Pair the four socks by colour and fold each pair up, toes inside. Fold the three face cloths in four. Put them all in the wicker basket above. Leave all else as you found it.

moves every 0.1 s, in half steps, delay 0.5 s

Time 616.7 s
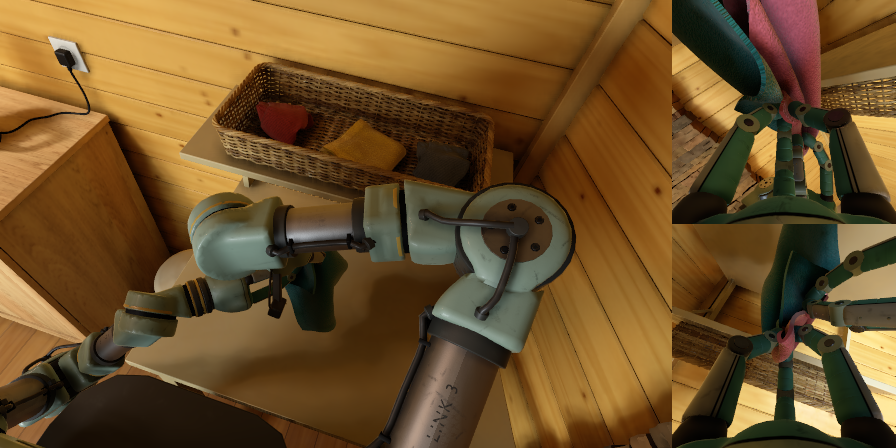C552 R499631344534579551416501554004t500494647i510506647m490508647e545567302 L492647345587511548451500587000t500514647i505498649m495498649e392688302

Rt500516487i475485478m522484480
Rt500488498i503501495m496500496
Rt500475500i520512499m480509500
Rt500470501i523515500m477512501
Ri521513502
Rt500492500i509505501m492504501 Li458524452m542524452
Rt500500501i506502501 Lt500468477i459523455m541523455
Rt500502500i506501501m501500500 Lt500466475i457524451m543524451
hold
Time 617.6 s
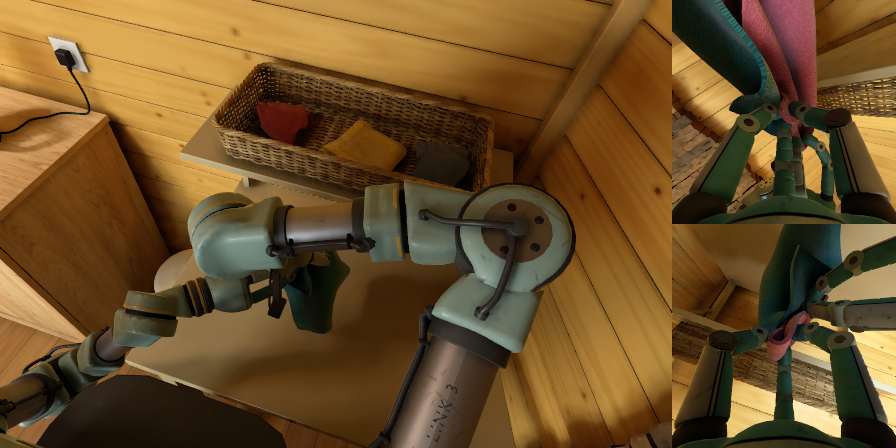C552 R499631344534579551416501554030t500476646i519511645m480512645e545567302 L492647345587511548451500587000t500514647i505498649m495498649e392688302

Rm501500500
Ri506500501
Ri507500501
hold
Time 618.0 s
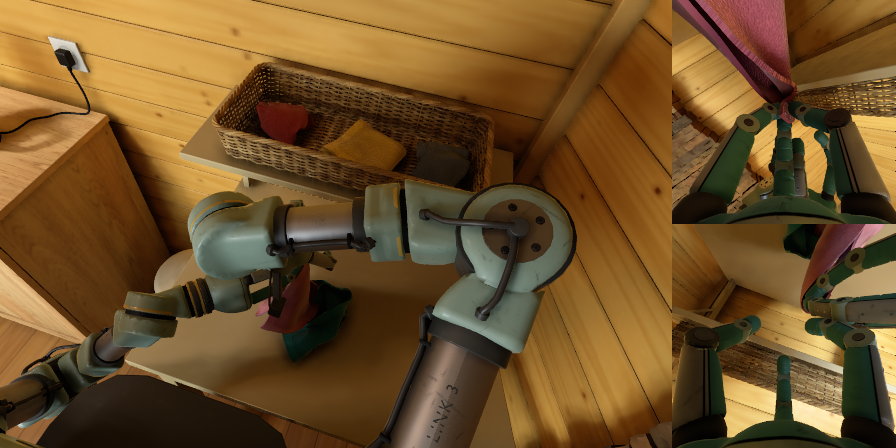C552 R499631344534579551416501554056t500463647i529518646m468518647e545567301 L492647344587510548451500587000t500514647i505498649m495498649e391688302

Ri507500501
hold
hold
hold
